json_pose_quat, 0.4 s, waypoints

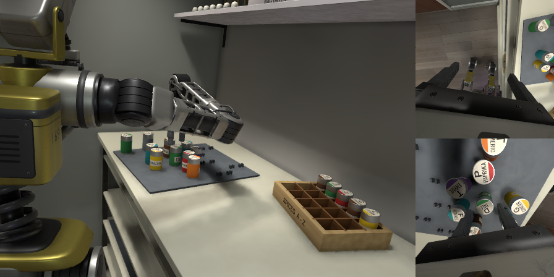R 442 -349 107, 0 -1 -100, -75 66 0, 55. L 402 37 272, 0 0 -100, 0 -100 0, 110. Base. Camera -685 -275 444, 95 -16 -27, -14 -99 10
{"right": {"position": [0.442, -0.349, 0.107], "rotation": [0.003, 0.410, -0.912, 0.002], "gripper": 0.055}, "left": {"position": [0.402, 0.037, 0.272], "rotation": [0.000, 1.000, 0.000, 0.000], "gripper": 0.110}, "base": [0.000, 0.000, 0.000]}

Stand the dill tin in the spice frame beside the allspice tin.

{"right": {"position": [0.442, -0.350, 0.070], "rotation": [-0.002, 0.406, -0.914, 0.002]}}
